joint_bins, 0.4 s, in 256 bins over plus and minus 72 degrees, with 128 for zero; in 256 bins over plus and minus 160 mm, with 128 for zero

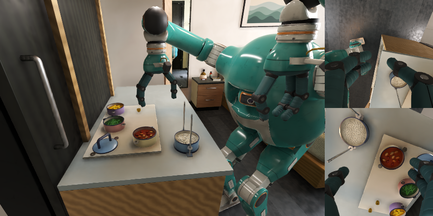R joints 146 58 -90 101 115 -87 69, 495 -70 884, 0 0 -100, 100 6 0, 107, tips 0 -63 146, 12 61 147, -12 61 147. L joints 128 91 -54 136 -55 102 69, 337 218 916, 0 1 -100, 98 -20 0, 27, tips 0 23 146, 12 -21 147, -12 -21 147. Torso joints 273. Base. Camera 694 406 1077, -37 -83 -41, -91 42 -2

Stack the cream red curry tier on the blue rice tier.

114 129 121 123 117 139 142 216 128 128 128 128 128 128 128 128 128 128 128 128 128 128 128 128 56 128 128 128 128 128 128 128 128 128 128 128 128 128
